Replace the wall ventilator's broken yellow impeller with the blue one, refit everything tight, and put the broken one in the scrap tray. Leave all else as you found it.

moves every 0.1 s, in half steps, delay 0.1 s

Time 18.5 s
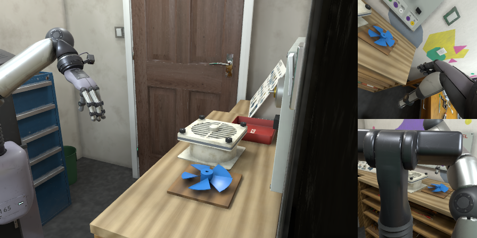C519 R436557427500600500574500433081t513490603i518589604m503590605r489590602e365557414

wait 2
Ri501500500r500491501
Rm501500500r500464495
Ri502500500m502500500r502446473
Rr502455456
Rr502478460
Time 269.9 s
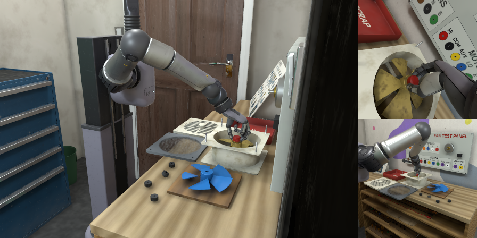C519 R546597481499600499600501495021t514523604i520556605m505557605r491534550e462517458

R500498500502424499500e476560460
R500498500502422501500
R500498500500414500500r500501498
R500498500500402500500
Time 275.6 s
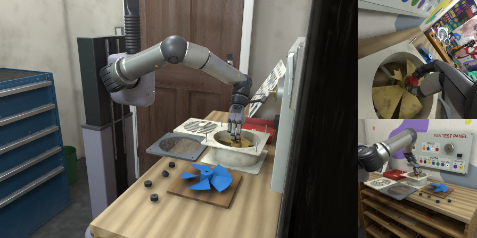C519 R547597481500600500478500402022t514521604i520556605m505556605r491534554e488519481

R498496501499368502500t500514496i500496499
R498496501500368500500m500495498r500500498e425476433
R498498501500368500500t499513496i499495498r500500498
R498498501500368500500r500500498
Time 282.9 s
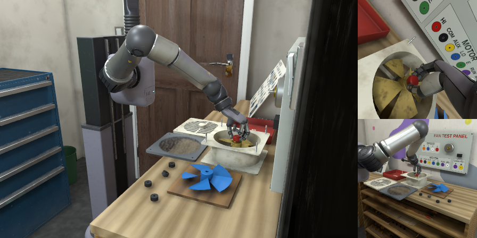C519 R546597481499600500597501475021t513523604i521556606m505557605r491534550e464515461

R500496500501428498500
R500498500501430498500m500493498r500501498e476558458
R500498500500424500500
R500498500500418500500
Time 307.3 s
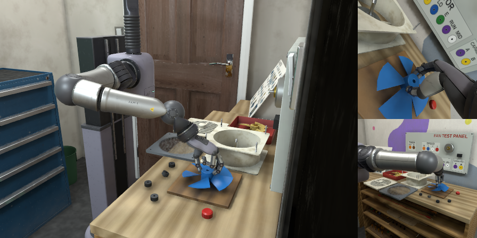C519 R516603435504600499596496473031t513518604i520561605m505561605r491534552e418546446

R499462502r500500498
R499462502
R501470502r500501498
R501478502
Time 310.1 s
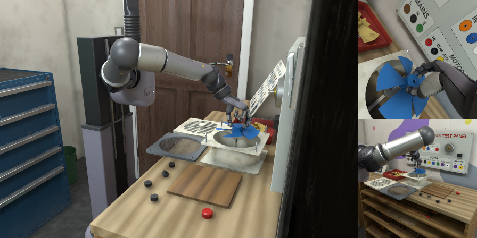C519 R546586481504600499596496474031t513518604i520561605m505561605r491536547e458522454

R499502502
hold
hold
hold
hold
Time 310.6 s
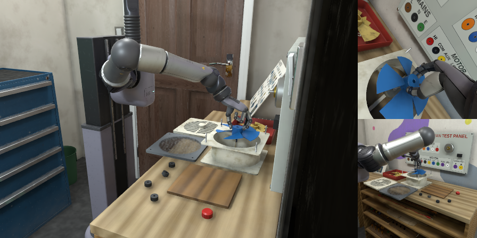C519 R546587481504600499597496474031t512518604i520561605m506561605r491536547e458523454

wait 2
R499502504502502499500
R499506504
R499510504502500499500t503519495i498489497
R499510502
R499508502
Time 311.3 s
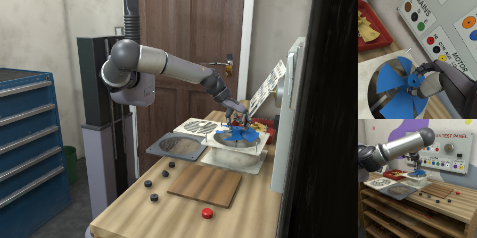C519 R546589482505600501596496474031t512518604i520561605m506561605r491536547e458523453

R499508502
R499508504
R499508504
hold
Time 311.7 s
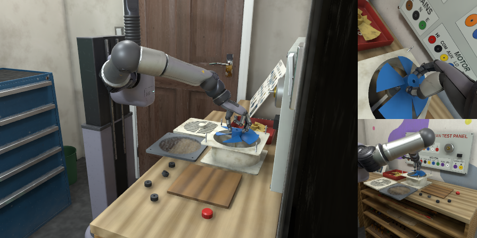C519 R546590482505600501596496474031t513518604i520561605m506561605r491536547e458524453

hold
R499498502
hold
hold
R499516502
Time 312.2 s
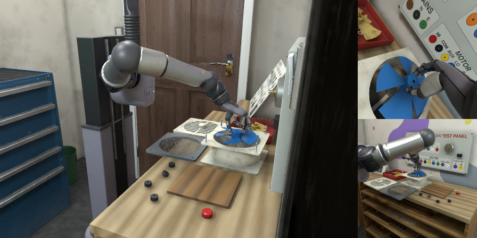C519 R546591482505600501596496474031t513518604i520561605m506561605r491536547e458524453

R499532502
R499546502
R499546502e512526495
R499536502
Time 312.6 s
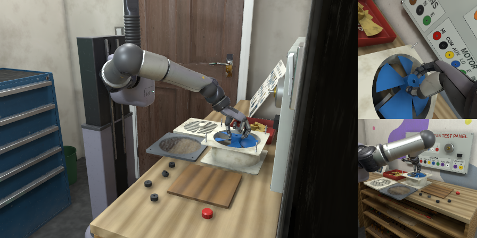C519 R546598481505600501596496474031t513518604i520561605m506561605r491536547e460527453

R499524502
R499512504
R501506504
hold
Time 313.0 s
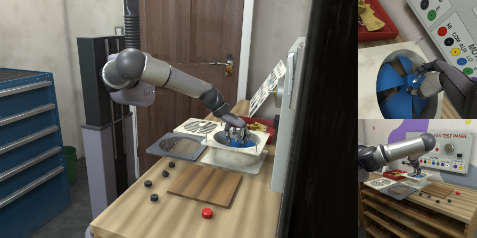C519 R546601481505600501596496474031t513518604i520561605m506561605r491536547e461529452

hold
hold
R499500502500502500500t501510498i499494499m500495499
R499498502t500499500i500499500m500499500
R499494502t500499500i500502500m500502500
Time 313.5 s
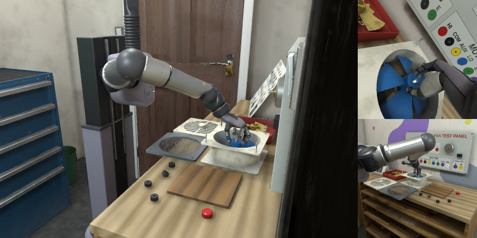C519 R546601481505600501596496473032t513517604i520561605m506561605r491536547e461529453

R499486502t500498500i500503500m500503500
R499478504500498500500t500497500i500504500m500504500
R499466504t500492500i500508500m500508500r500499502
R499450502i500506500m500506500r500499504
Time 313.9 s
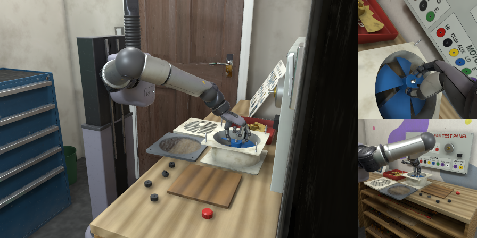C519 R546598482505600501596496474041t512513604i520566605m506566605r491536547e460528453

R499434502t500495500r500498506
R499422502r500499505
R499424502i500501500r500499504
R499446502r500500503
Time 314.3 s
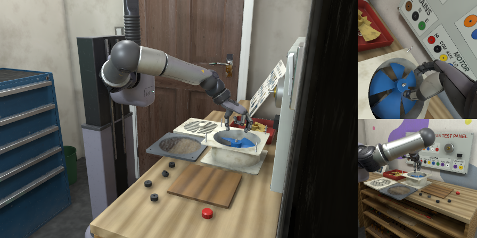C519 R546586482505600501596496474050t512508604i520570605m506570605r491534553e457522454

hold
hold
hold
hold
Ri500501500
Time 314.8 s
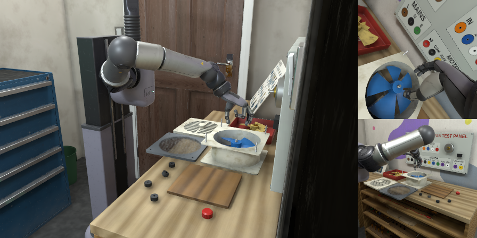C519 R546582481505600501596496474050t512508604i520571605m506570605r491534555e456521454

Rt500496501i498506501m499491498
Rt500489500i496512500m498476484
Rt500484499i494515499m499470469
Rt500486498i494512498m501478464
Rm501489476
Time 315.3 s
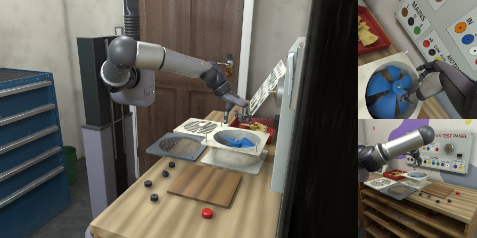C519 R546583481505600501596496474057t512494604i514587605m504540577r491534555e456521454

hold
Ri500501500m500498494
hold
R502498507t500505501i500497501
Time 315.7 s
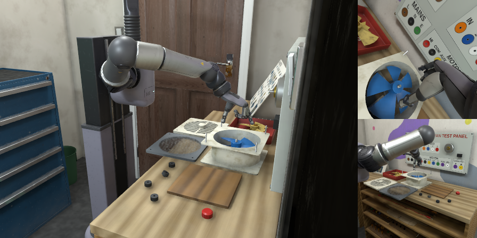C519 R546583481505600501596496474060t512490603i513588604m505536564r491534555e456521454

R518496534t501510499i500491499e528498512
R538492566499500502500t501514493i500488494
R553492594t500514487i500488489
R558496605499500502500t500511488i500490487
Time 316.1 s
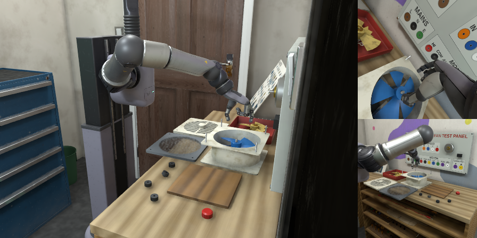C519 R552582491504600501596496474038t513505598i513574600m505536563r491534555e464519459

R557498607t501511492i501490492e588488566
R557498607499500502500t502511497i501490496e586496572
R559498608t500500501i500501501e582502577
R559500608499500502500t500503499i501495498m500500498r500500499e578506584
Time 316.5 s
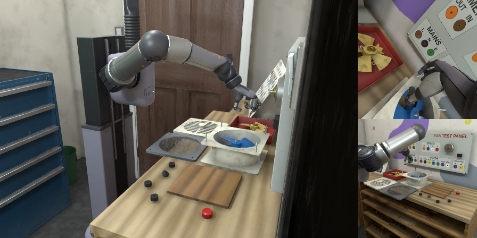C519 R562582509502600500596498474022t514516591i514564592m505536563r491534555e480517471

R557504607i500499499m500501500r501500500e571512586
R555512602499500502500t501506498i501493498m500500499r500500499e565518587
R549526593t501509498i501492498m500500497r500500498e559528581
R543542583t501510497i502490497m500500497e554538575
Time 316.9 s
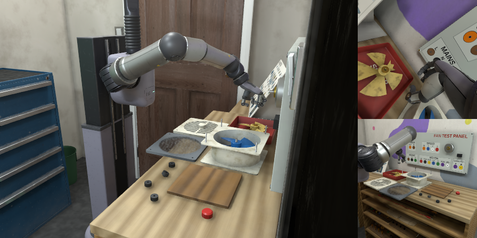C519 R573584528501600500596499474016t514519590i514559590m505537561r491534554e493521487

R537566568500500500500t500498500i500501501m500500501r500500501e546548567
R530582556499500502500t500496501e540556559
R517574536
R508550517i499502501
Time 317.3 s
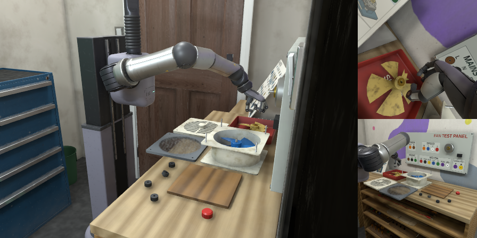C519 R578597538499600500596501474016t514520590i514560591m505536562r491534555e500530498

R501526504
R498512499
hold
hold
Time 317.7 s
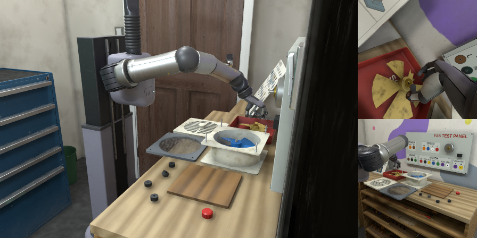C519 R579600539500600500596500474017t514519590i514560591m505537562r491534555e501531499

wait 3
R499498502
R499500502
R498518499
R499538496
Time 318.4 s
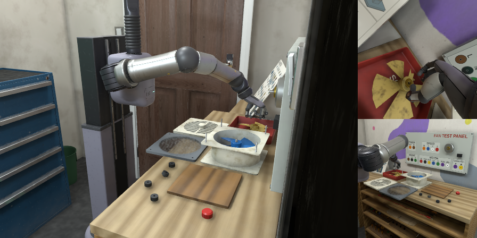C519 R579601539500600500596500474017t514519590i514560591m505537562r491534555e501532499

R499540496
R501526496
R500512500501500498500
R498504499
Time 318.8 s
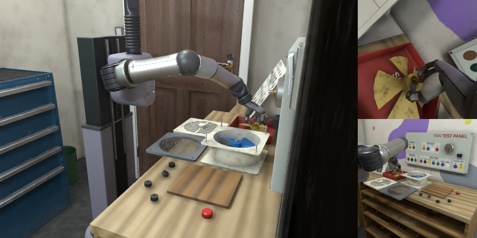C519 R579607538500600500596500474017t514519590i514560591m505537562r491534555e502534499

R498502501
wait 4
R498498499
hold
hold
hold
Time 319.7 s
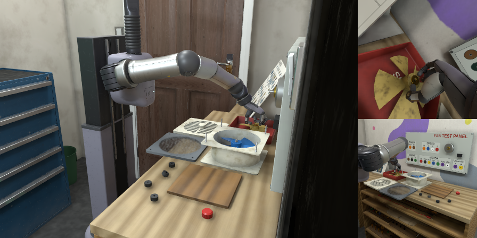C519 R579607538500600500596500474017t514519590i514560591m505537562r491534555e502534499

R498498501t500503500i500497500
Rt500505500i500495500
hold
Ri500501500
Ri500502500
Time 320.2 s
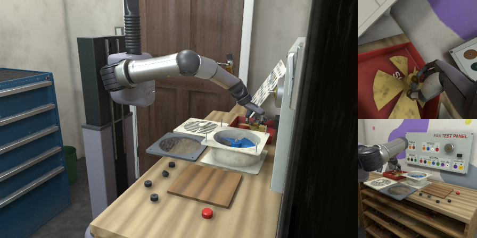C519 R579607538500600500596500474010t514523590i514556592m505537562r491534555e502534499

Rt500501500
Rt500502500
hold
Rt500501500i500497499m500500499
Ri500497500m500500501
